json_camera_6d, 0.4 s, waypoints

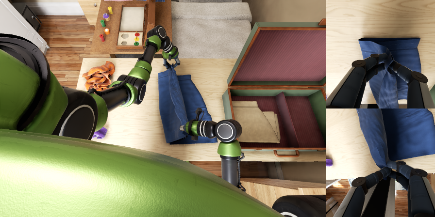R 104 99 727, -21 18 96, 97 19 18, 0, tips 0 12 138, 12 21 145, -12 21 145. L 41 -257 968, 1 45 90, 100 7 -5, 0, tips 0 20 143, 12 6 143, -12 6 143. Base. Head 22 69. Camera 939, 0 -36 -93
{"right": {"position": [0.104, 0.099, 0.727], "rotation": [0.150, -0.966, 0.210, 0.966, 0.189, 0.179], "gripper": 0.000, "thumb": [0.000, 0.012, 0.138], "index": [0.012, 0.021, 0.145], "middle": [-0.012, 0.021, 0.145]}, "left": {"position": [0.041, -0.257, 0.968], "rotation": [0.089, -0.892, 0.442, 0.996, 0.074, -0.050], "gripper": 0.000, "thumb": [0.000, 0.020, 0.143], "index": [0.012, 0.006, 0.143], "middle": [-0.012, 0.006, 0.143]}, "base": [0.000, 0.000, 0.000], "head": [0.382, 1.201]}

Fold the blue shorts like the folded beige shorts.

{"right": {"position": [0.160, 0.110, 0.760], "rotation": [0.151, -0.963, 0.222, 0.963, 0.195, 0.187], "gripper": 0.000, "thumb": [0.000, 0.024, 0.129], "index": [0.012, 0.006, 0.139], "middle": [-0.012, 0.004, 0.139]}, "left": {"position": [0.072, -0.250, 0.983], "rotation": [0.030, -0.920, 0.390, 0.998, 0.049, 0.038], "gripper": 0.000, "thumb": [0.000, 0.000, 0.134], "index": [0.012, 0.021, 0.134], "middle": [-0.012, 0.021, 0.134]}, "base": [0.000, 0.000, 0.000], "head": [0.381, 1.201]}
